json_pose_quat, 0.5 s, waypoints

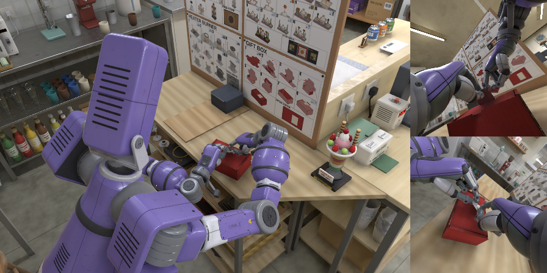R 565 40 914, 0 9 -100, 2 100 9, 0, tips 32 78 94, 29 110 121, 5 40 64, -10 38 58. L 517 93 944, 86 26 -44, -39 -22 -90, 0, tips 15 -41 124, 17 -52 125, 6 -45 63, -10 -43 56. Base. Camera -83 -570 1800, 46 60 -66, 76 -65 -6
{"right": {"position": [0.565, 0.040, 0.914], "rotation": [0.002, 0.012, 0.999, 0.046], "gripper": 0.000, "thumb": [0.032, 0.078, 0.094], "index": [0.029, 0.110, 0.121], "middle": [0.005, 0.040, 0.064], "ring": [-0.010, 0.038, 0.058]}, "left": {"position": [0.517, 0.093, 0.944], "rotation": [0.411, -0.704, 0.472, -0.337], "gripper": 0.000, "thumb": [0.015, -0.041, 0.124], "index": [0.017, -0.052, 0.125], "middle": [0.006, -0.045, 0.063], "ring": [-0.010, -0.043, 0.056]}, "base": [0.000, 0.000, 0.000]}

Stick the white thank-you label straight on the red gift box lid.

{"right": {"position": [0.565, 0.041, 0.902], "rotation": [0.001, 0.017, 0.999, 0.045], "index": [0.028, 0.109, 0.122], "ring": [-0.010, 0.037, 0.059]}, "left": {"thumb": [0.016, -0.042, 0.123], "index": [0.017, -0.052, 0.124]}}
